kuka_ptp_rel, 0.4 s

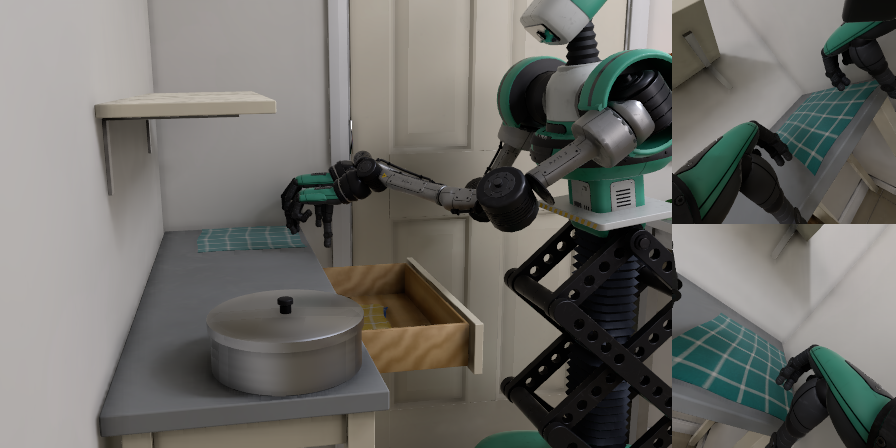R joints 20 19 6 100 9 -50 10, 628 -363 868, 45 -9 -89, 87 -17 46, 67, tips 6 -23 118, 21 60 126, 4 60 125, -10 42 60, -22 41 54. L joints 60 -1 -63 68 6 -46 44, 630 -171 866, 38 -18 -91, -80 42 -42, 67, tips 10 22 118, 21 -60 125, 4 -60 126, -10 -40 66, -21 -39 60. Torso joints 235. Base. Camera 801 1386 1211, -16 -97 -21, -99 16 -2

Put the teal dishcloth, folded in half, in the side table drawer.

R: PTP_REL {A1 2.71, A2 2.19, A3 0.83, A4 -5.99, A5 2.88, A6 2.22, A7 -1.68}
R: GRIP(66.8)
L: PTP_REL {A1 7.83, A2 -5.87, A3 -8.29, A4 -12.43, A5 5.47, A6 3.92, A7 5.84}
